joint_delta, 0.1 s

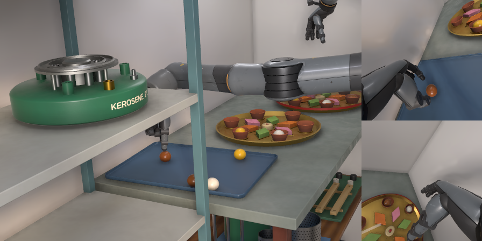R joints 68 79 -41 64 -117 83 -143, 657 -489 248, -1 1 -100, 77 -64 -2, 96, tips 17 -13 122, 29 106 123, 6 107 125, -18 107 121. L joints 70 59 -67 53 110 -55 -35, 736 373 63, 0 0 -100, -81 58 0, 27, tips 17 -17 123, 26 -76 125, 6 -44 75, -13 -40 67. Torso joints 606. Base. Camera -270 1459 568, 62 -73 -29, -77 -63 -7

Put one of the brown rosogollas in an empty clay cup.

R500500500500500500500500 L486495502500498512496501t500500500i500500500m500500500r500500499 B500500500
